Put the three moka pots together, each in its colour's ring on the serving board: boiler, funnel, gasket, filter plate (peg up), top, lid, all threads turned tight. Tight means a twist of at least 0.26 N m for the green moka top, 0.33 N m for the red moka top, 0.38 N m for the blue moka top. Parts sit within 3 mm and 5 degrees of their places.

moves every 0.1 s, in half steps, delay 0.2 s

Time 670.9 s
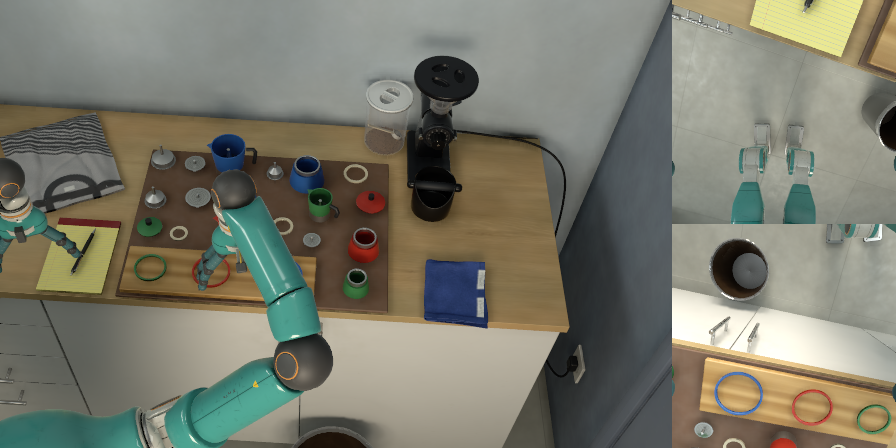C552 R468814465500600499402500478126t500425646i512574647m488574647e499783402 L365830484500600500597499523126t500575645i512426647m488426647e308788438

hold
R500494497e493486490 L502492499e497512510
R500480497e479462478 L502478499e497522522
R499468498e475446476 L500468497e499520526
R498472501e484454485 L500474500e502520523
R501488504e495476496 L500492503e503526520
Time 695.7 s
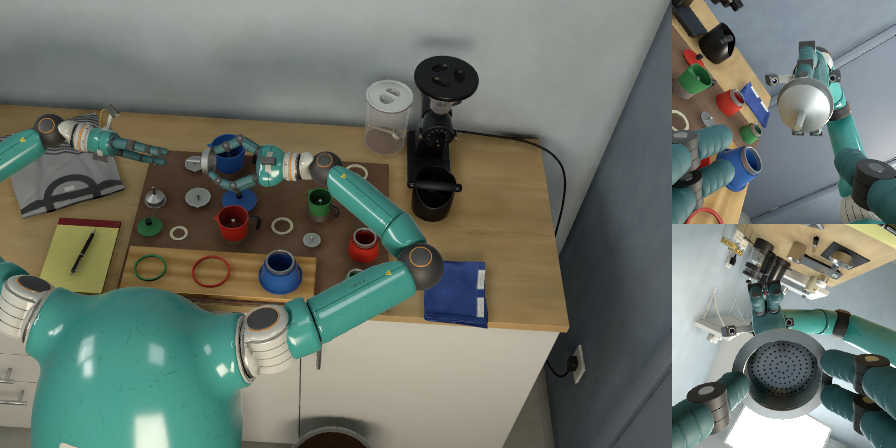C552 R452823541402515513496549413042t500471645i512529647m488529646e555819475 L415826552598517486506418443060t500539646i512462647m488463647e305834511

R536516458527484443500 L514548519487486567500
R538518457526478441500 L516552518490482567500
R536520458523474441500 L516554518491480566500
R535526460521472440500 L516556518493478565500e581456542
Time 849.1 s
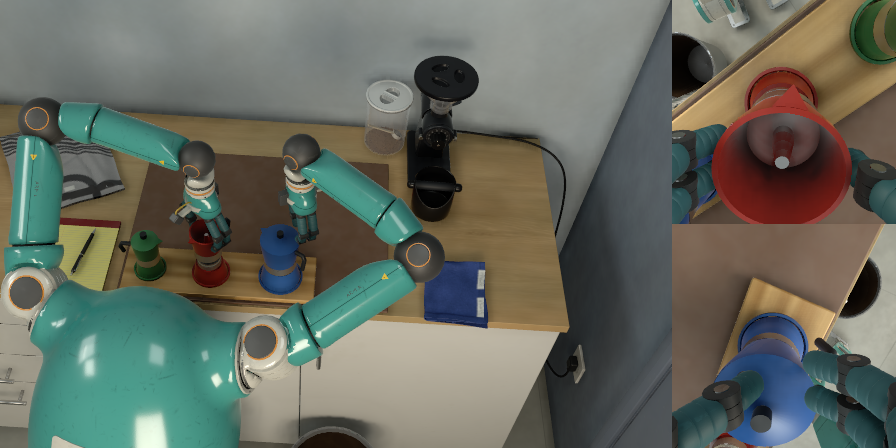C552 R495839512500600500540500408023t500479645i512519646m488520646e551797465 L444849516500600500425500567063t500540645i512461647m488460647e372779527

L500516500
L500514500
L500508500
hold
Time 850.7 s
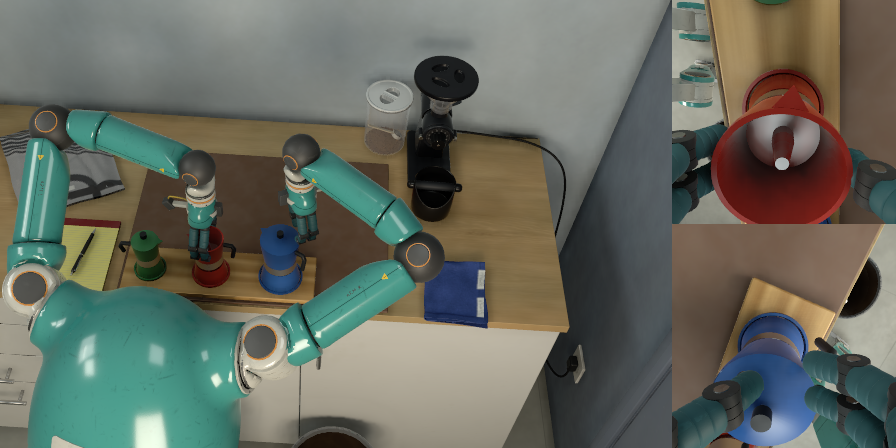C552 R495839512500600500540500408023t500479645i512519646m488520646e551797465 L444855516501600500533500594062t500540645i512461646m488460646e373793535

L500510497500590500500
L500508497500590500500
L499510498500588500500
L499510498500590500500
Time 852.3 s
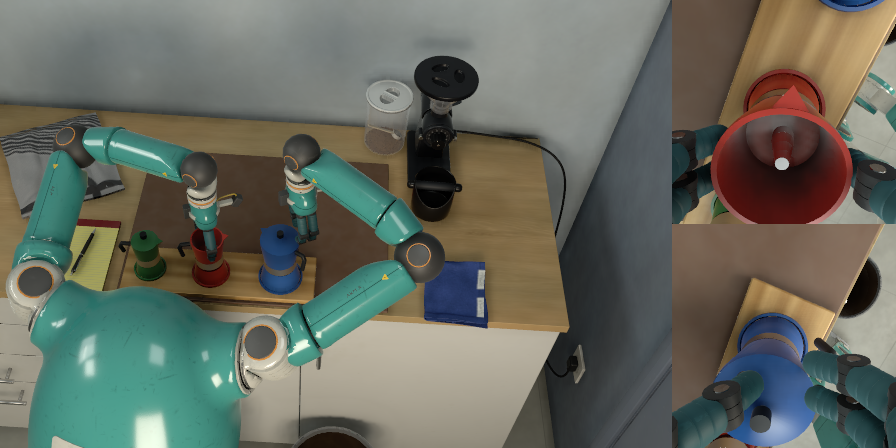C552 R495839512500600500540500408023t500479645i512519646m488520646e551797465 L445856516500600501523501403062t500539645i512461646m488460646e377813542

L498510501498588501500
L498510501498588501500
L498510501498588501500
L501508502498590501500
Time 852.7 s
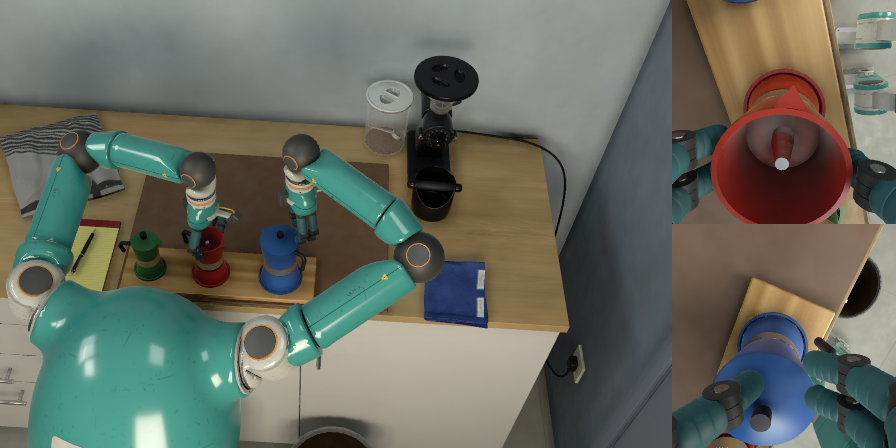C552 R495839512500600500540500408023t500479645i512519646m488520646e551797465 L445856516500600501451501413062t500539645i512461646m488460646e379819543

L501510502498590501500
L501510502498590501500
L500510500498588501500
L501510502498588501500
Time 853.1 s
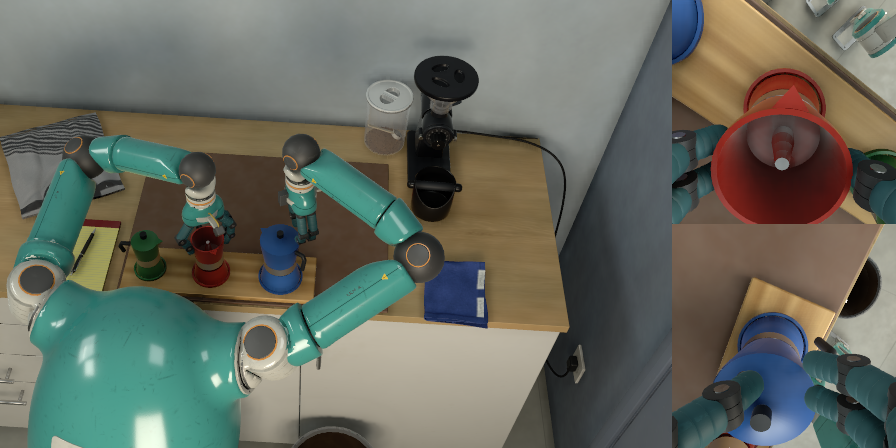C552 R495839512500600500540500408023t500479645i512519646m488520646e551797465 L444856516501600501408501462062t500539645i512461646m488460646e380823544

L501510502498584501500
L500510500500560503500
L502510499501532502500
L503510500500514500500
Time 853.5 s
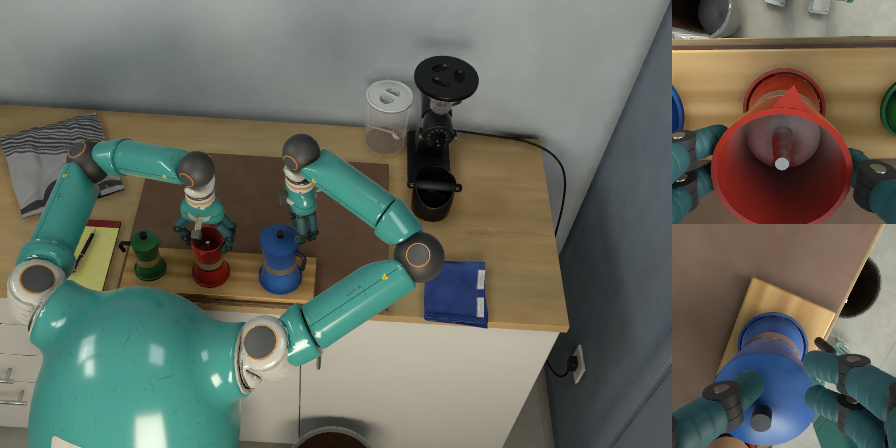C552 R495839512500600500540500408023t500479645i512519646m488520646e551797465 L444856516501600500403501522062t500539645i512461646m488460646e381826544

hold
hold
hold
L502508499t500483497i500513498m500513498e502496499
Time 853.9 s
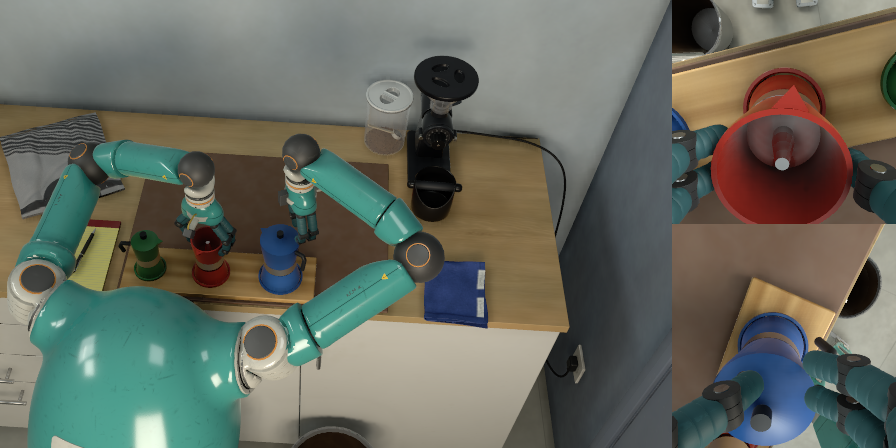C552 R495839512500600500540500408023t500479645i512519646m488520646e551797465 L444856516501600500405501531062t500540645i512461646m488460646e381827544

L502506499t500500501i500500501m500500501e499486498
L500504500t500501500i500499500m500499500e499488498
L500496500t500502500i500497500m500497500
L500476500t500502500i500496500m500496500
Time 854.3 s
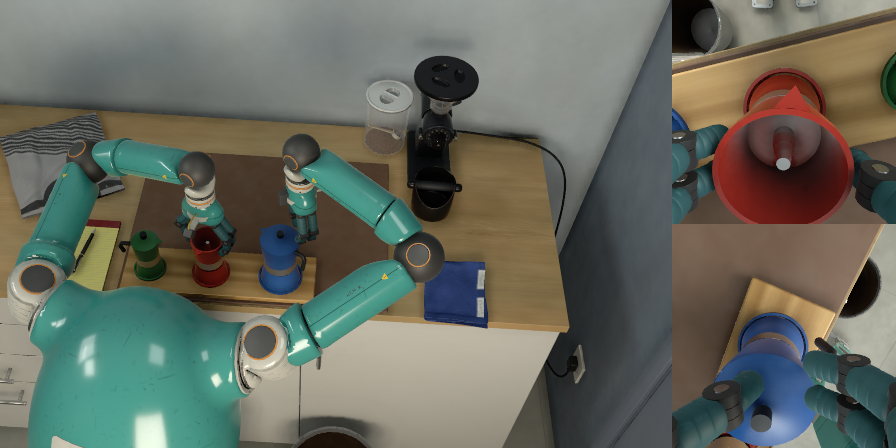C552 R495839512500600500540500408023t500479645i512519646m488520646e551797465 L444856516501600500405501531065t500542645i512461647m488460647e381825544

L500458500501492502500t500505500i500493500m500494500
L500460500501452502500t500505500i500495500
L500470500500408500500m500498500
L500484500500386500500t500501500
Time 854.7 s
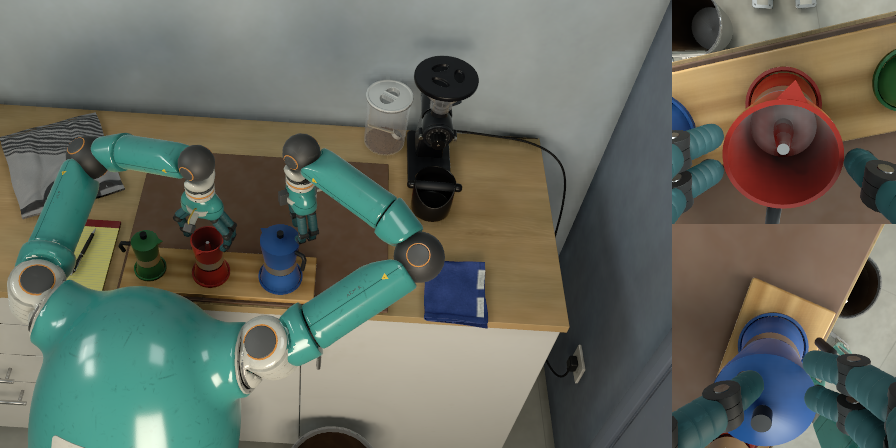C552 R495839512500600500540500408023t500479645i512519646m488520646e551797465 L444849516500600501401500516075t500547645i512454647m488454647e382820543

L501496502500384500500e486466495
L500500500500384500500
L500500500500382500500
L500502500500382500500
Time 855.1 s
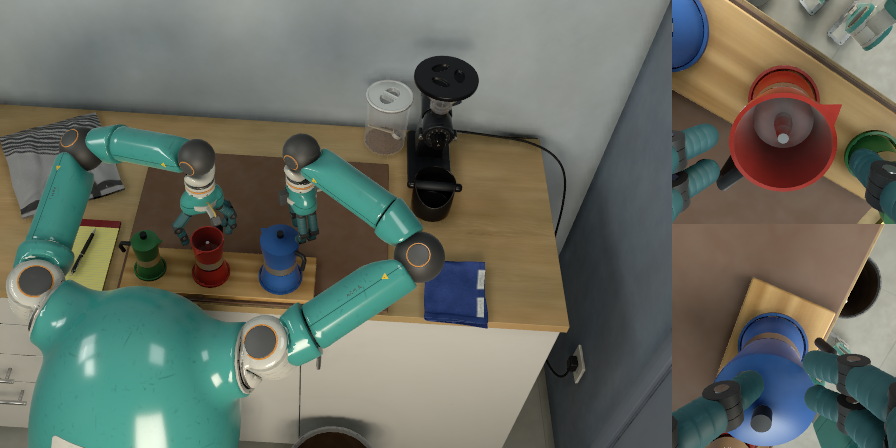C552 R495839512500600500540500408023t500479645i512519646m488520646e551797465 L444847516500600501417500444077t500548645i512454647m488454647e380814542

L500500500500382500500
L500500500500384500500e488468491
L500500500500386500500
L500500500501382502500
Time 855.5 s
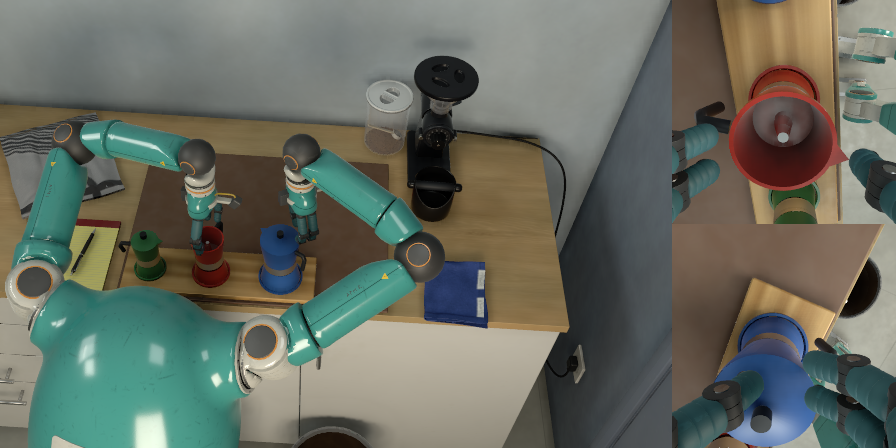C552 R495839512500600500540500408023t500479645i512519646m488520646e551797465 L444847516500600500491500400077t500548645i512454647m488454647e378808541

L500500500501382502500
L500500500502384499500e489468488
L500500500502384499500
L500500500500384500500
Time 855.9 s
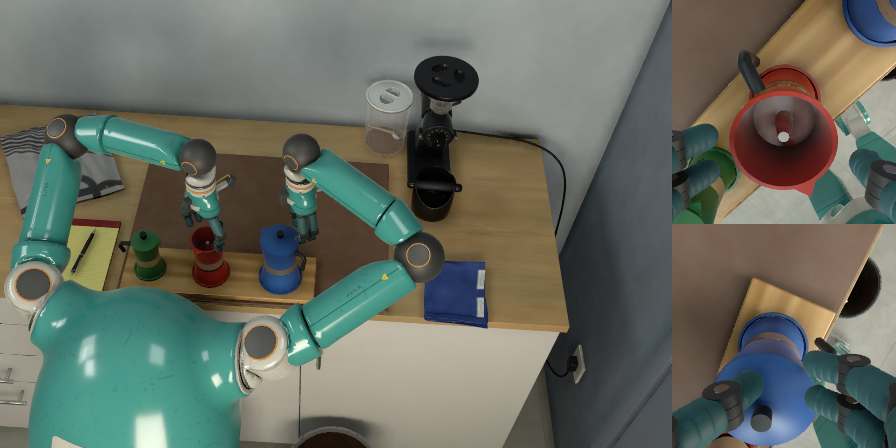C552 R495839512500600500540500408023t500479645i512519646m488520646e551798465 L444847516499600500572500430077t500548645i512454647m488454647e376802539

L500500500500382500500e492468486
L500500500501384502500
L498500501501384502500
L500502500500382500500
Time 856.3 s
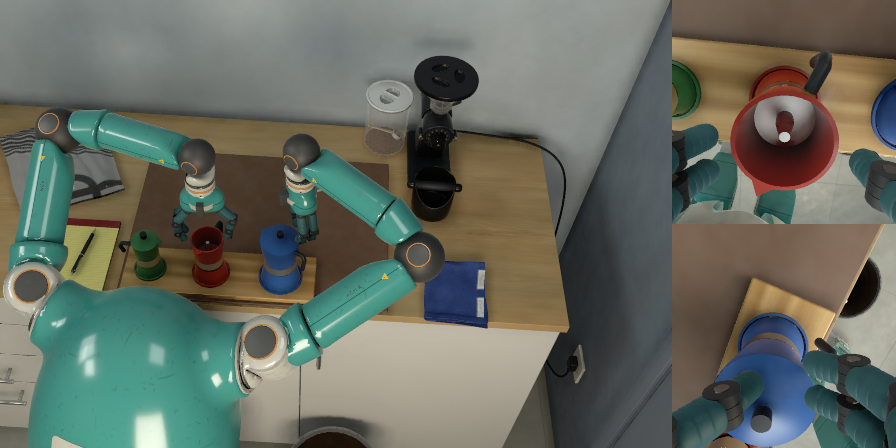C552 R495839512500600500540500408023t500479645i512519646m488520646e551797465 L444847516500600500597500522077t500548645i512454647m488454647e373793535

L500500500502382499500e493466480
L500500500500384500500
L500498500500384500500
L500500500501384502500e498464477
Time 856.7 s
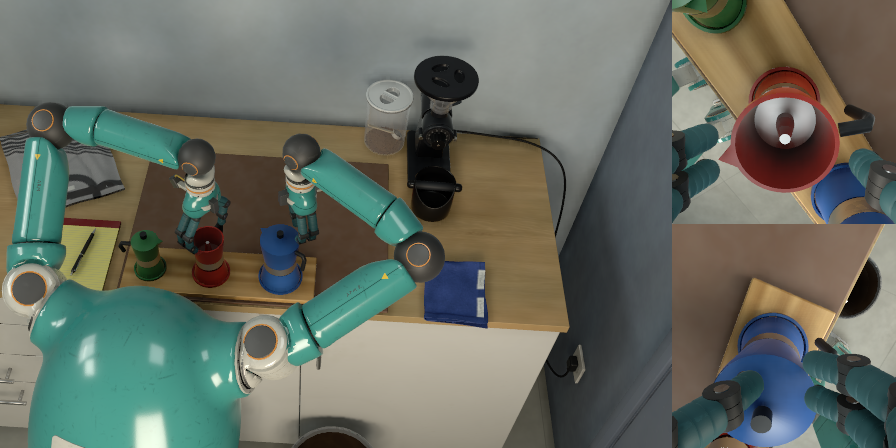C552 R495839512500600500540500408023t500479645i512519646m488520646e551797465 L444847516500600500544500590077t500548645i512454647m488454647e372786532

L498502501501384502500
L500512500500384500500
L500524500502382499500
L500534500501382502500e509474478
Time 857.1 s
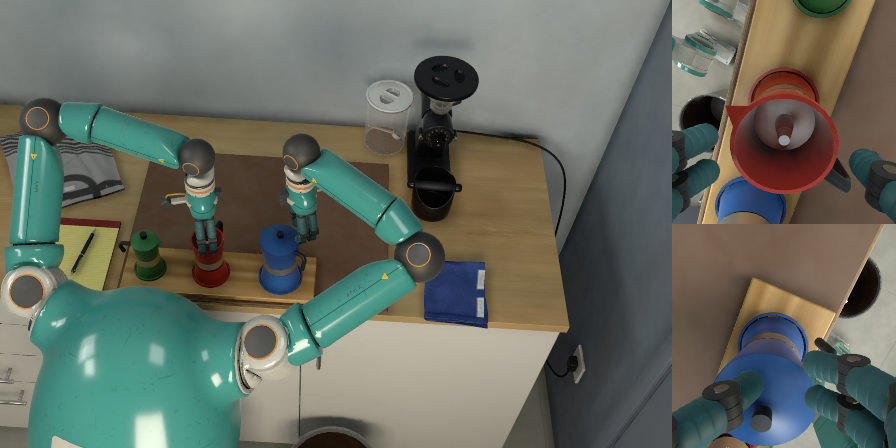C552 R495839512500600500540500408023t500479645i512519646m488520646e551797465 L445848516500600500458501591077t500548645i512454647m488454647e372779527

L500536500501390502500e512476479
L500522500500432500500e508486487
L500508500
hold
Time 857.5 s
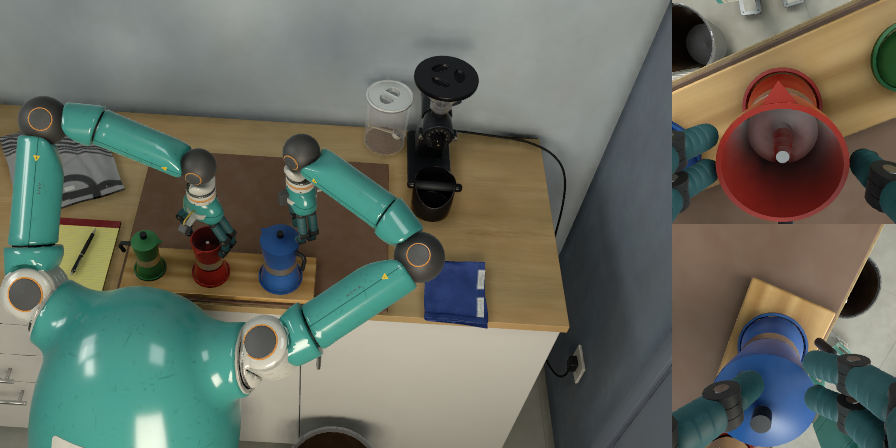C552 R495839512500600500540500408023t500479645i512519646m488520646e551797465 L445855516500600500408500539077t500548645i512454647m488454647e374775523

hold
Lt500495500i500504500m500504500
L500500500500502500500t500488500i500512500m500512500
L500500500500504500500t500488500m500512500
L500500500500504500500t500500501i500499500m500499500
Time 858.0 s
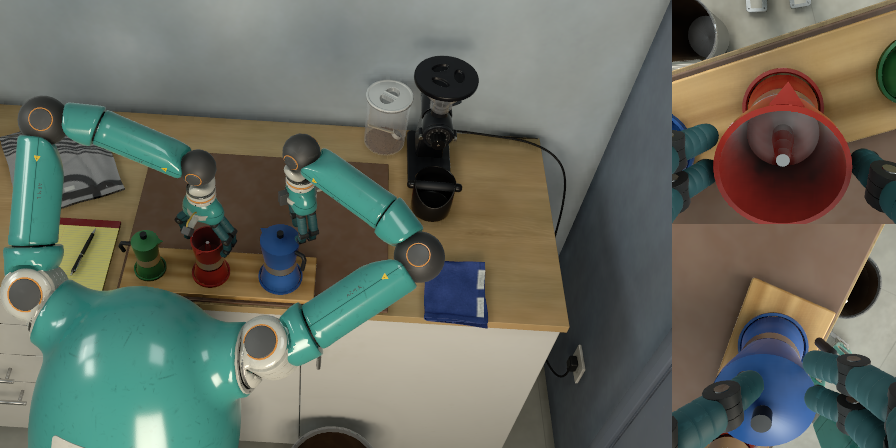C552 R495839512500600500540500408023t500479645i512519646m488520646e551797465 L445855516500600500408500538076t500547645i512454647m488454647e374775523

L500502500500504500500t500489499i500506499m500506499
L500506500500506500500t500476495i500516497m500516497
L500510500500512500500t500467491i500524495m500524495
L502512499500540500500i500523496m500523496
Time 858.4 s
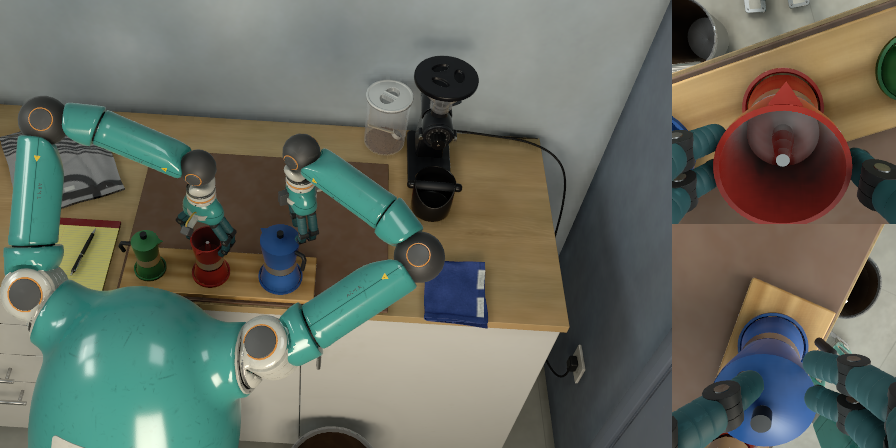C552 R495839512500600500540500408023t500479645i512519646m488520646e551797465 L444855516500600500409500541065t500541646i512459647m488459646e374775523

L502510499500570500500t500466490i500527495m500526495
L500510500500584500500
L499510498498588501500
L500510497498590501500
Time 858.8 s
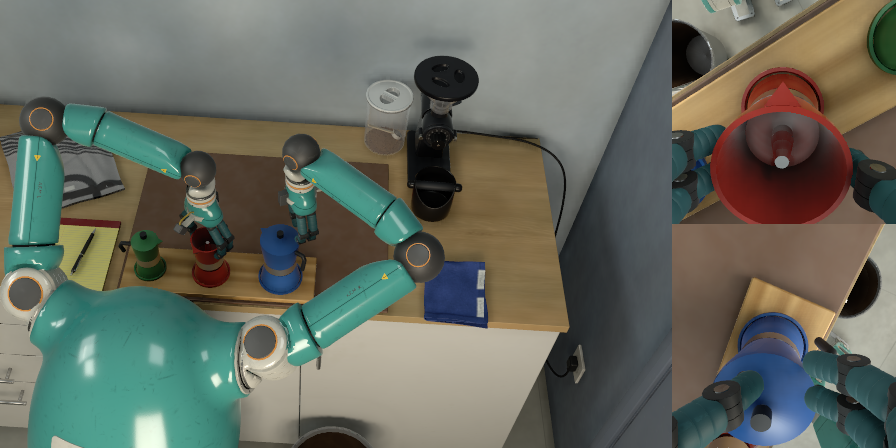C552 R495839512500600500540500408023t500479645i512519646m488520646e551797465 L445856516501600500425500566062t500540645i512460646m488461646e373778526

L500510497498590501500
L499510498498588501500
L499510498498588501500
L499512498498590501500
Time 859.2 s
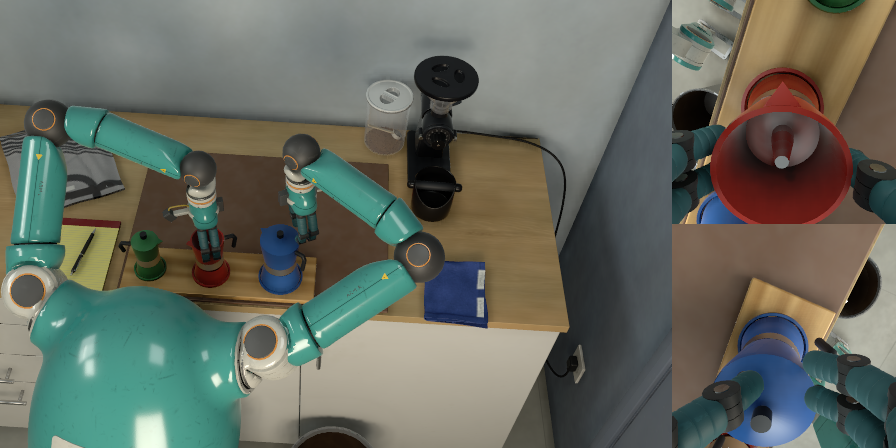C552 R495839512500600500540500408023t500479645i512519646m488520646e551797465 L445856516501600500481500598062t500539645i512460646m488461646e373784530

L499512498498590501500
L498510497498588501500
L498512497498588501500
L499512498498588501500
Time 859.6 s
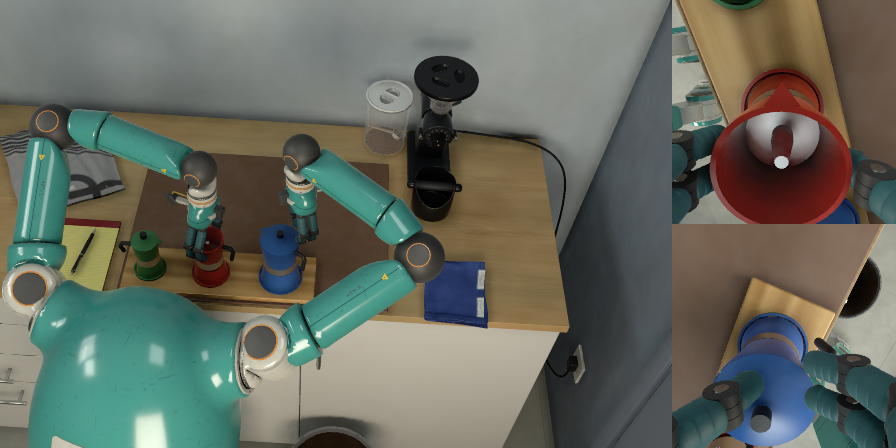C552 R495839512500600500540500408023t500479645i512519646m488520646e551797465 L445856516500600500553500585062t500539645i512460646m488461646e373792535

L497512500498590501500
L497512500498590501500
L497512500498590501500
L497510500498588501500
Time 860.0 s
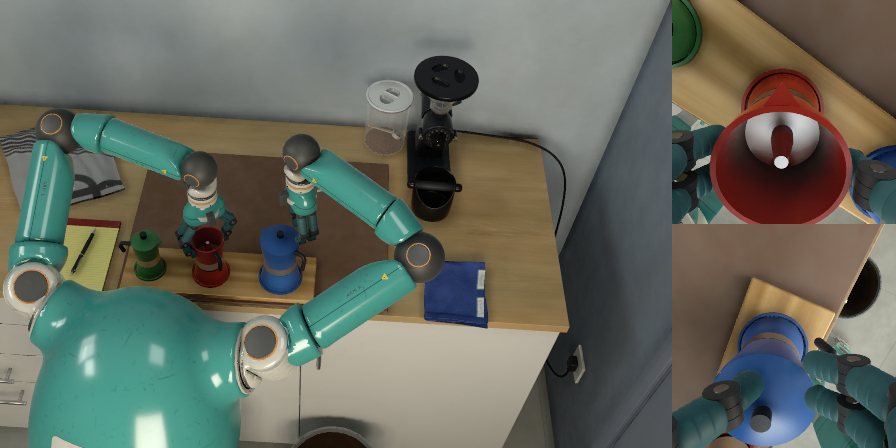C552 R495839512500600500540500408023t500479645i512519646m488520646e551797465 L445856516500600500591500542062t500539645i512460646m488461646e374796537

L497512500498588501500
L497512500498588501500
L498512501500590500500
L498512501500590500500
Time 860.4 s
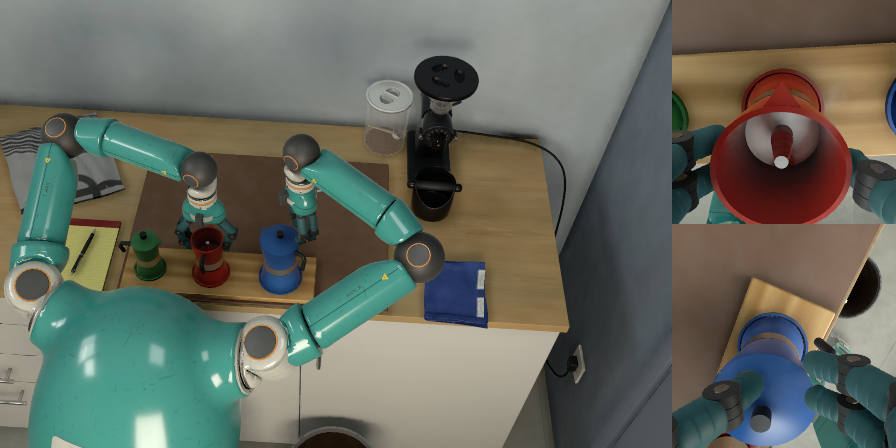C552 R495839512500600500540500408023t500479645i512519646m488520646e551797465 L445856516500600500595500470062t500539645i512460646m488461646e375803540

L498512501498588501500
L498512501498588501500
L498512501498590501500
L500512503500590500500
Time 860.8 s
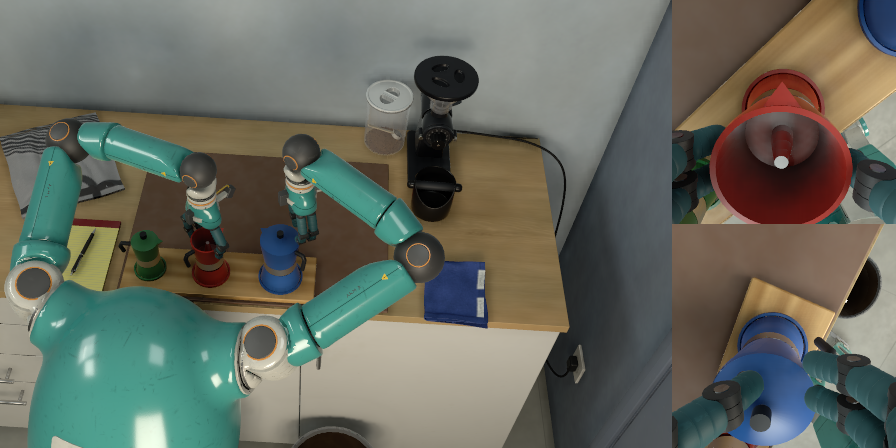C552 R495839512500600500540500408023t500479645i512519646m488520646e551797465 L445856516500600500556500417062t500539645i512460646m488461646e376808541

L500510503500588500500
L501510502498588501500
L501512502498588501500
L501512502500588500500
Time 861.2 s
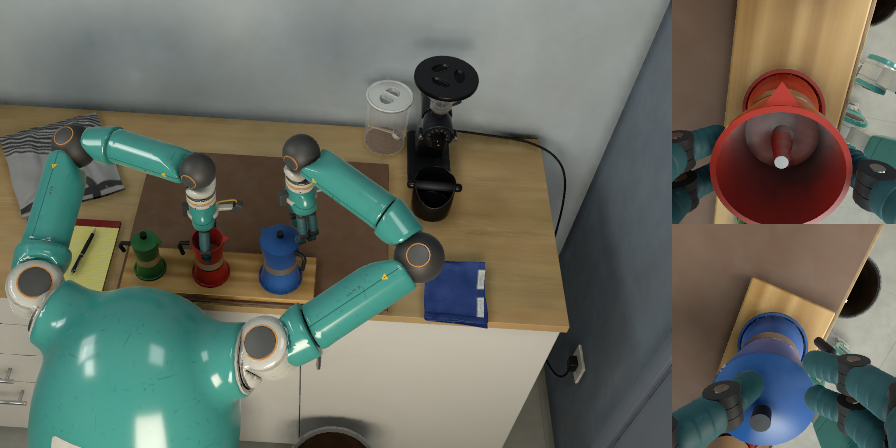C552 R495839512500600500540500408023t500479645i512519646m488520646e551797465 L444856516501600501501501400062t500539645i512460646m488461646e377812542

L501510502500590500500
L501512502498588501500
L503512500498588501500
L503510500500588500500
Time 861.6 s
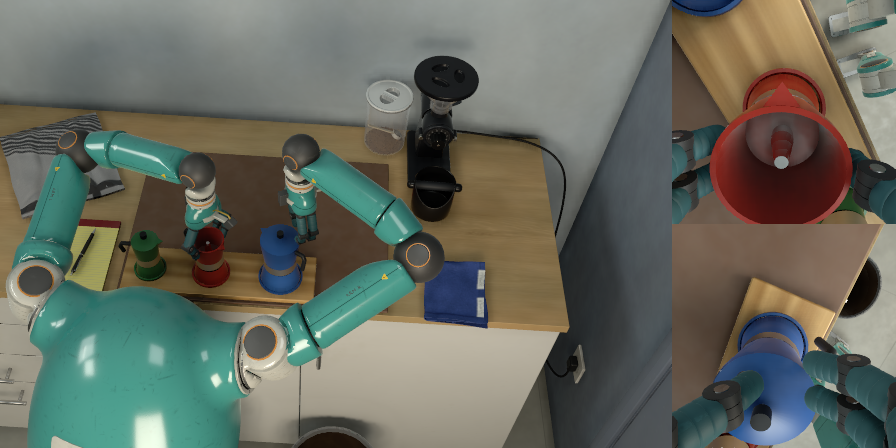C552 R495839512500600500540500408023t500479645i512519646m488520646e551797465 L444856516501600501433501426062t500539645i512460646m488461646e378818543

L503510500500588500500
L503512500498588501500
L503510500498582501500
L503510498500572500500
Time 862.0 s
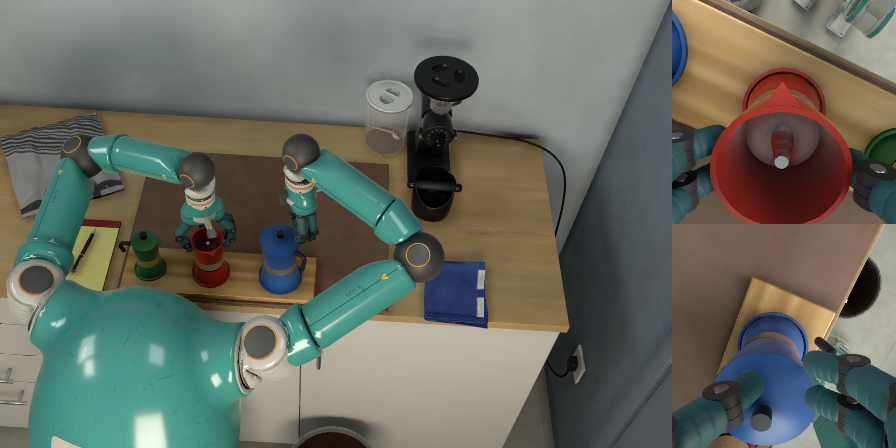C552 R495839512500600500540500408023t500479645i512519646m488520646e551797465 L444856516501600501403501475062t500539645i512460646m488461646e379821544

L503512498500544500500
hold
hold
L502510499t500475494i500520497m500520497e497494500
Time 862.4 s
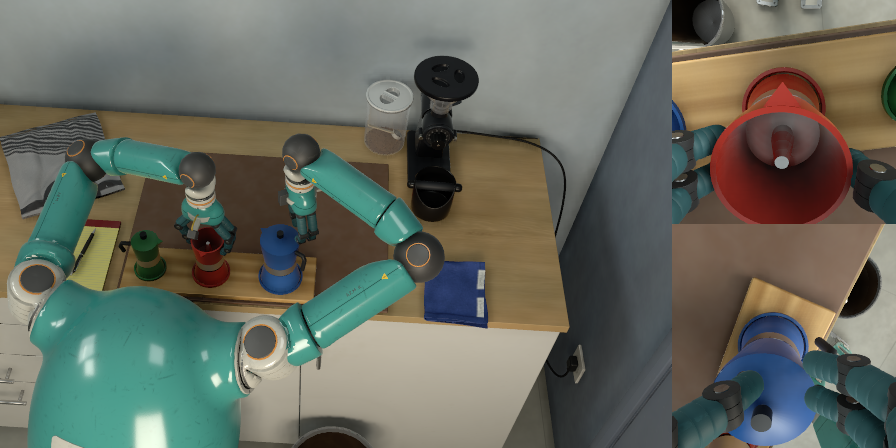C552 R495839512500600500540500408023t500479645i512519646m488520646e551797465 L444857516501600500403501524062t500539645i512460646m488461646e381824544

L502508499t500491499i500507500m500507500e494486499
L502504499t500501500i500499500m500499500e494486499
L502496499t500502500i500498500m500498500e498478497
L502478499t500502500i500497500m500496500e494460495
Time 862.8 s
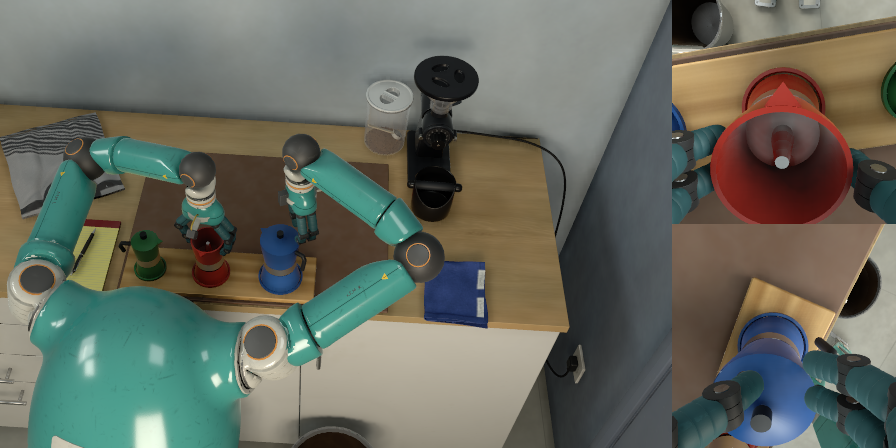C552 R495839512500600500540500408023t500479645i512519646m488520646e551798465 L444856516501600500403501525063t500540645i512460646m488461646e380822544

L502460499500494500500t500503500i500496500m500496500e491446492
R500500500 L499458498500458500500t500505500i500494500m500494500e493448490
L500468500501418502500t500505500i500496500m500496500e489440485
L498486501501400502500t500503500i500498500e485440483
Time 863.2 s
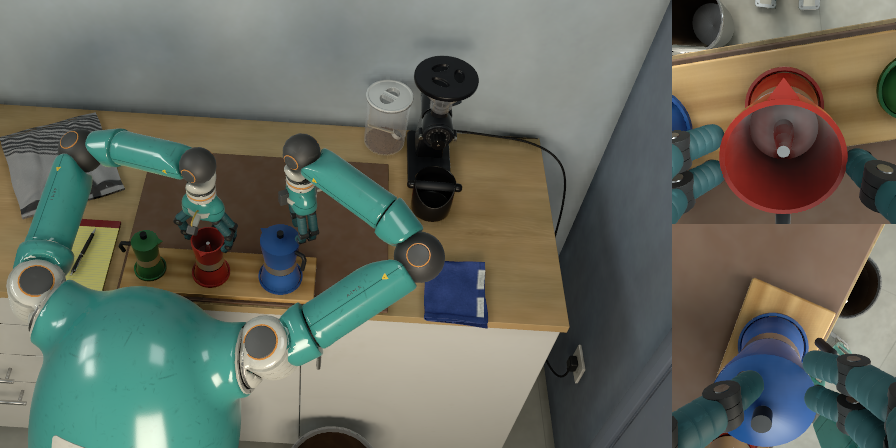C552 R495839512500600500540500408023t500479645i512519646m488520646e551797465 L445851516501600500402501519071t500545645i512456646m488457646e378812542

L500494500500396500500e485454486
L500500500500396500500
L500500500500396500500
L501502502502398499500e492472489
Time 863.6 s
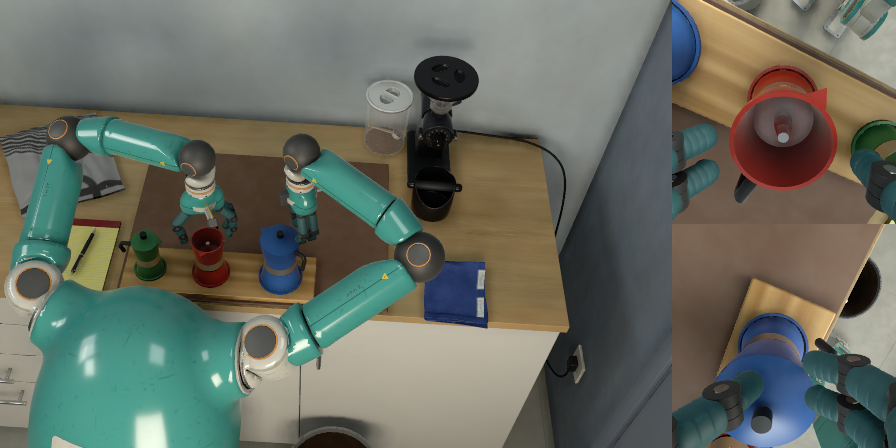C552 R495839512500600500540500408023t500479645i512519646m488520646e551797465 L445848516500600500410500455078t500548645i512453646m488453646e376803540

L500500500502398499500
L499500498500396500500
L498500501500396500500e495472486
L501500502500398500500
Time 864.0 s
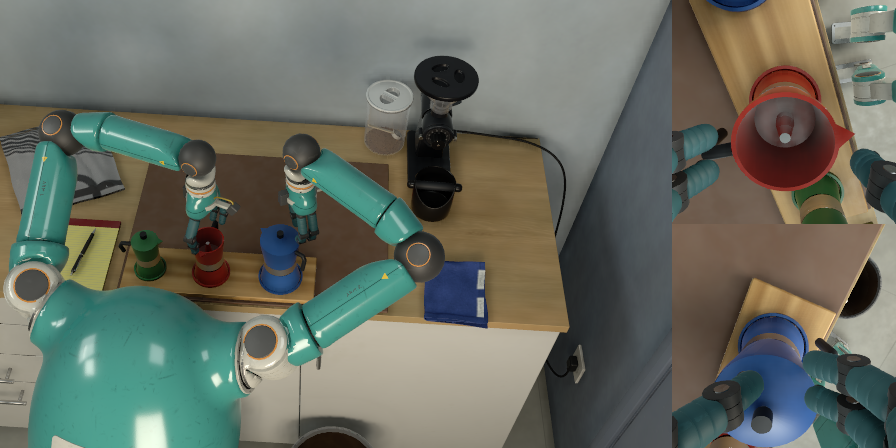C552 R495839512500600500540500408023t500479645i512519646m488520646e551797465 L445848516500600500478500403078t500548645i512453646m488453646e374796537

L500502500501398502500
L500512500501398502500
L500522500500396500500
L500534500502396499500
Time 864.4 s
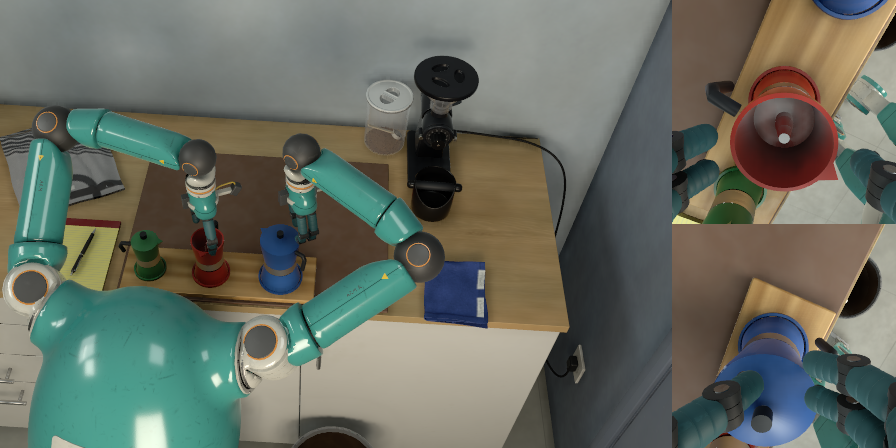C552 R495839512500600500540500408023t500479645i512519646m488520646e551797465 L445848516499600500544500410078t500548645i512453646m488453646e373791535

L500538500502404499500
L500524500500442500500
L500508500500480500500
hold
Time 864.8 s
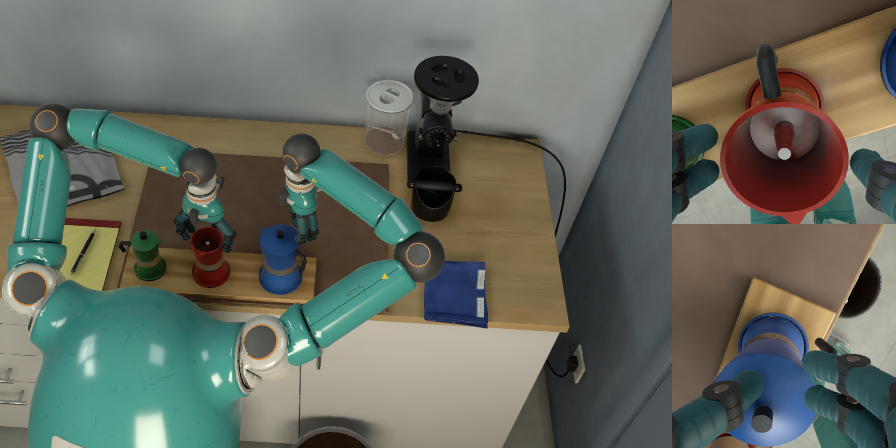C552 R495839512500600500540500408023t500479645i512519646m488520646e551797465 L445855516500600500596500471078t500548645i512453646m488453646e373789533

hold
Lt500495500i500505500m500505500
L499500498500502500500t500487500i500513500m500513500
L499500498500504500500
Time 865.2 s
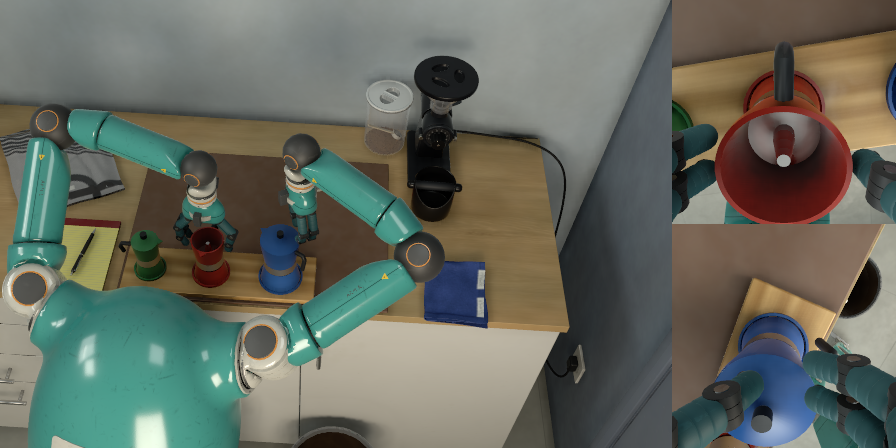C552 R495839512500600500540500408023t500479645i512519646m488520646e551797465 L445855516500600500597500475078t500548645i512453646m488453646e373789533

L499500498500506500500t500497500i500502500m500502500
L500502500t500486498i500508499m500508499
L500506500498504501500t500474494i500518497m500517497
L498510501498510501500t500467492i500524496m500523496
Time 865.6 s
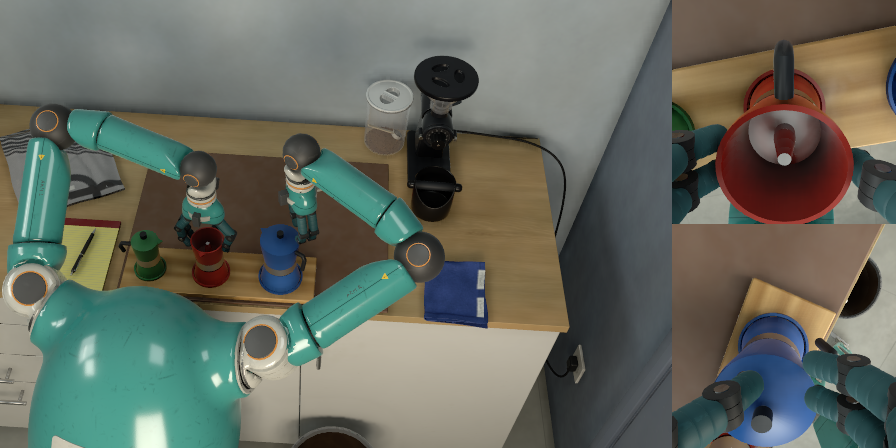C552 R495839512500600500540500408023t500479645i512519646m488520646e551797465 L445855516500600500596500472066t500542645i512460646m488460646e373790534

L498512501500540500500t500469492
L498512501500572500500t500466491i500527495m500526495
L498512501500586500500
L498512501498588501500t500467491
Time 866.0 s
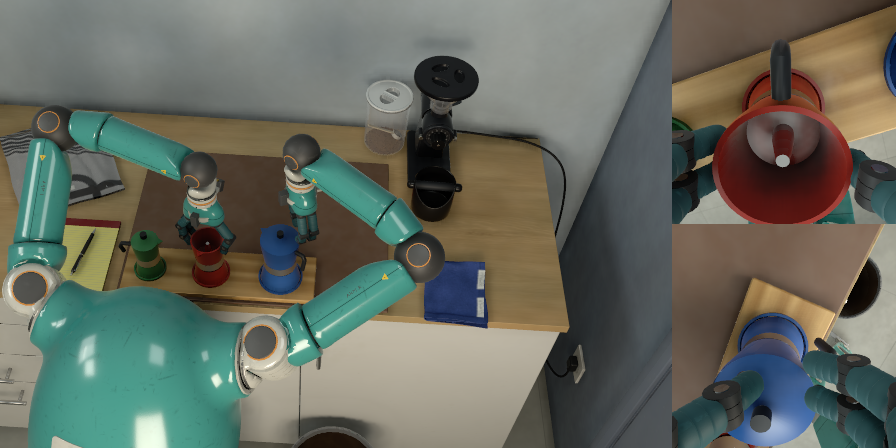C552 R495839512500600500540500408023t500479645i512519646m488520646e551797465 L445856516500600500588500453063t500540645i512460646m488461646e373791534

L498510501498590501500
L498510501498588501500
L498512501499588498500
L498512501497590500500
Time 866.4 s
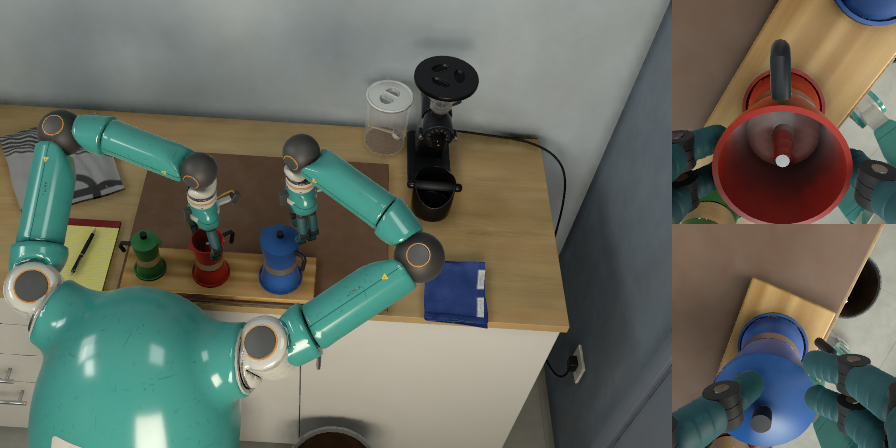C552 R495839512500600500540500408023t500479645i512519646m488520646e551797465 L445856516500600500541501409062t500540645i512460646m488461646e374797537

L498512501498590501500
L501510502498588501500
L500510500498588501500
L500512500498588501500
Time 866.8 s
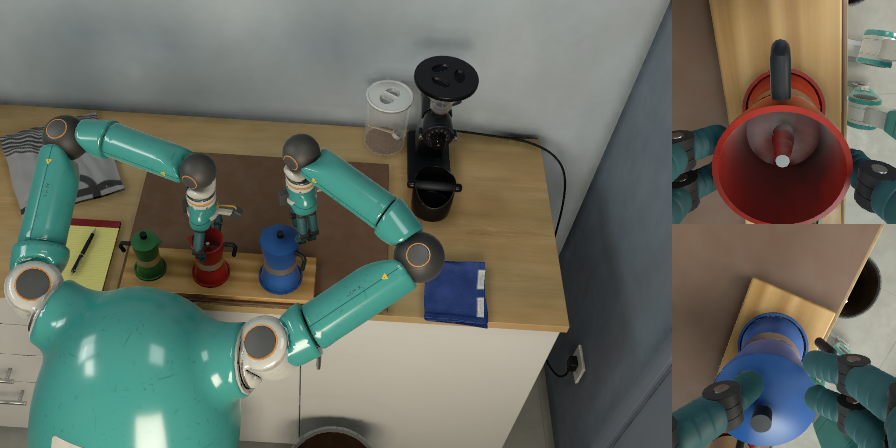C552 R495839512500600500540500408023t500479645i512519646m488520646e551797465 L444856516500600501467501405062t500540644i512460646m488461646e375804540

L500512500498588501500
L500510500498590501500
L500510500498590501500
L500512500498588501500
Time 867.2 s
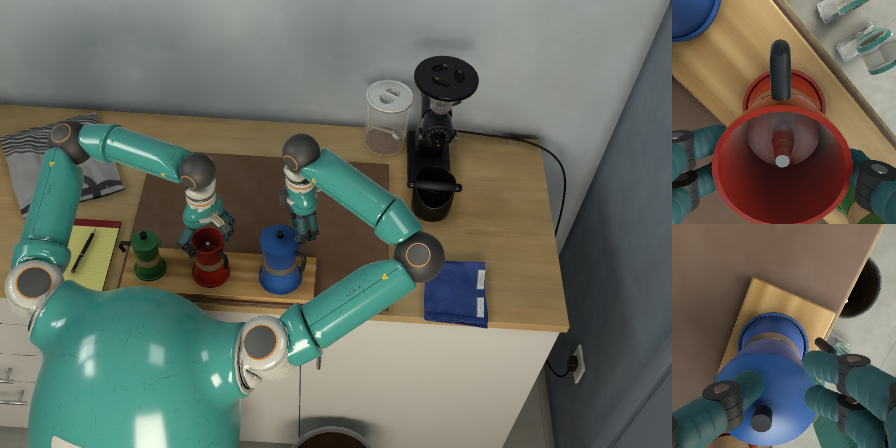C552 R495839512500600500540500408023t500479645i512519646m488520646e551797465 L444856516501600501421501439062t500540644i512460646m488461646e376809541

L502512499498588501500
L502510499498576501500
L502510499500556503500
L502512499500534503500
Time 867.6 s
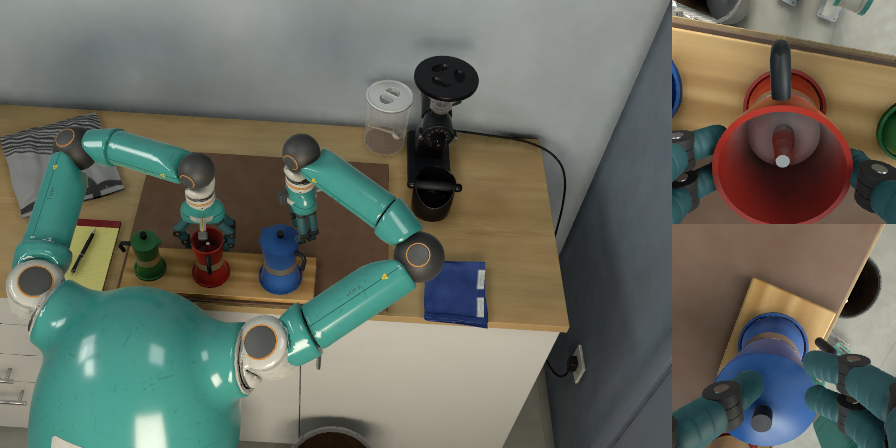C552 R495839512500600500540500408023t500479645i512519646m488520646e551797465 L444856516501600501400501499062t500540644i512461646m488461646e377814543

hold
L500512500498504501500
hold
hold
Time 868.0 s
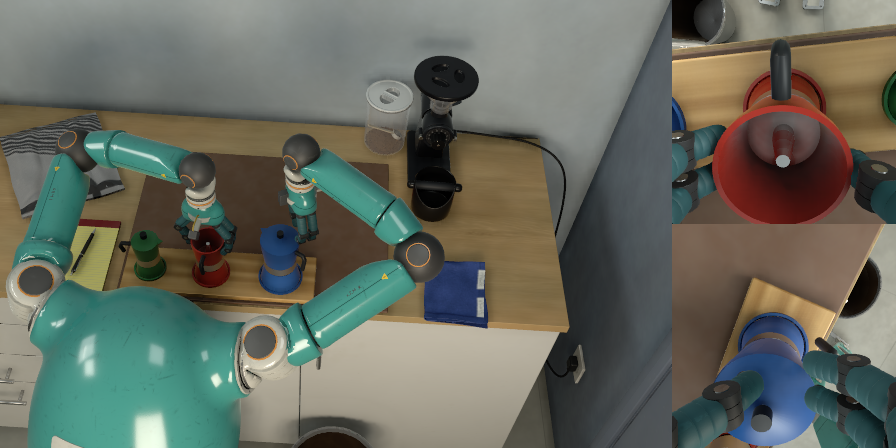C552 R495839512500600500540500408023t500479645i512519646m488520646e551797465 L445856516501600501402501520062t500540644i512461646m488461646e378816543

L502510499t500483498i500514499m500513499
L502508499t500499500i500501500m500501500
L499504498t500501500i500499500m500499500
L499496498t500502500i500497500m500497500
L500476500t500503500i500496500m500496500
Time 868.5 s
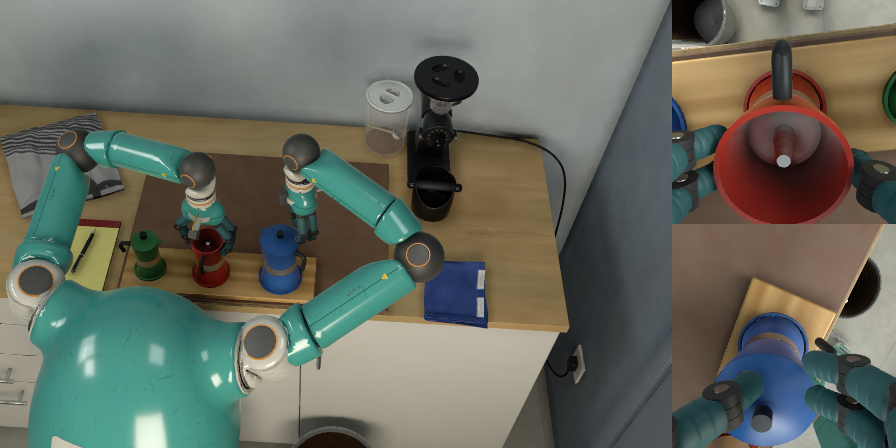C552 R495839512500600500540500408023t500479645i512519646m488520646e551797465 L445856516501600500402501520066t500542645i512459646m488460646e378816543

L500460500500492500500t500505500i500494500m500494500
L500460500500454500500t500505500m500494500e497462492
L500472500501414502500i500497500m500497500e491448487
L500486500501396502500t500501500e483438483
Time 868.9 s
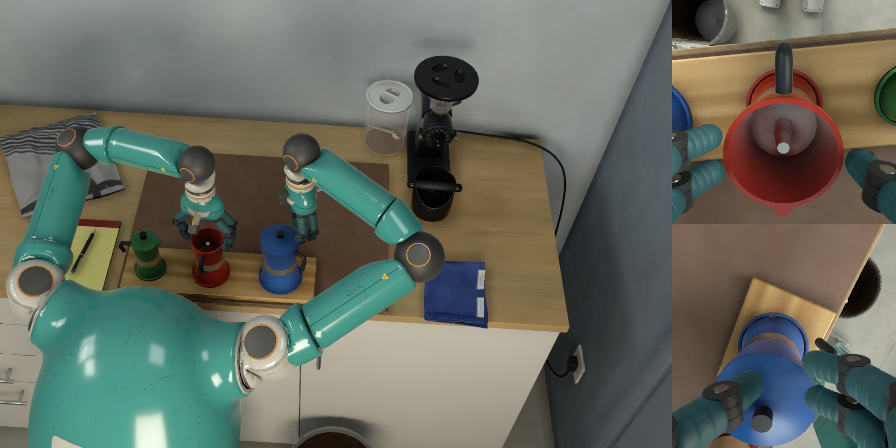C552 R495839512500600500540500408023t500479645i512519646m488520646e551797465 L444850516501600500400501505076t500547645i512454646m488455646e378811542

L500496500500392500500t500500501m500500501e485450483
L500498500502390499500
L500502500500390500500
L500500500500392500500e493470488
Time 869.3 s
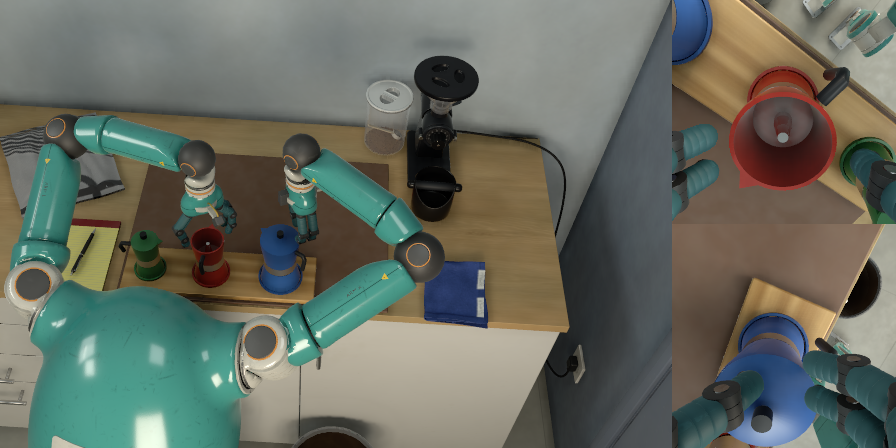C552 R495839512500600500540500408023t500479645i512519646m488520646e551798465 L445848516500600500421500439078t500548645i512453646m488453646e375802539

L500500500500392500500
L500500500500392500500
L500502500501392502500
L501500502501390502500
